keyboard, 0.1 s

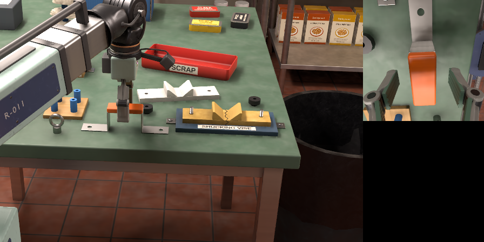R -102 602 1193, 0 100 0, -2 0 -100, 68. Base. Camera 653, 2 46 89, 100 -4 0

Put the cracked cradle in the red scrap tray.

> r7
